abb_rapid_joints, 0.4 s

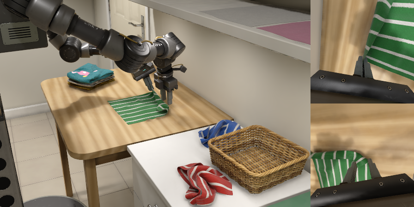R joints 55 18 -57 60 -77 -35 -76, 603 -164 66, 12 15 -98, 19 -97 -13, 33. L joints 31 -2 -24 67 -28 -73 -38, 626 65 39, 34 -10 -93, -94 -1 -34, 2. Torso joints 864. Camera -36 -1467 691, 37 83 -40, 91 -42 -2
T_ROB_R: MoveAbsJ [54.8,17.6,-56.6,60.3,-76.6,-34.5,-75.7], vmax, fine, tool0;
T_ROB_R: g_MoveTo 33.4;
T_ROB_L: MoveAbsJ [30.9,-2.2,-24.1,66.6,-27.8,-73.0,-38.1], vmax, fine, tool0;
T_ROB_L: g_MoveTo 1.9;
Set_torso [864.3];

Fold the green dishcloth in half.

T_ROB_R: MoveAbsJ [54.8,17.7,-58.1,62.3,-76.2,-33.3,-56.4], vmax, fine, tool0;
T_ROB_L: MoveAbsJ [30.9,-2.3,-23.9,66.7,-28.0,-73.2,-38.1], vmax, fine, tool0;
T_ROB_L: g_MoveTo 0.4;
